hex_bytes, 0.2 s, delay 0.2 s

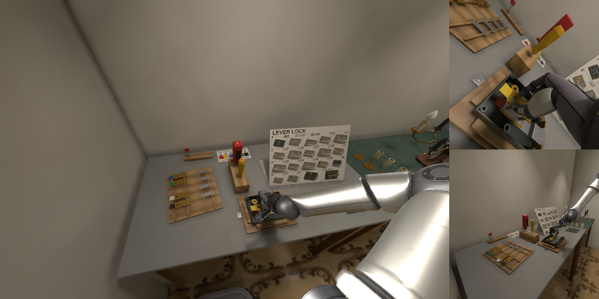R 152 609 305, -5 100 0, -18 -1 98, 8, tips 13 25 104, 13 53 105, 6 37 53, -8 36 47. Base. Camera 1511, 0 68 73, 100 0 0

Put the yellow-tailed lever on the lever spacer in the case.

7F780480C800800800FFF800800800800800800800800800800800800800800800
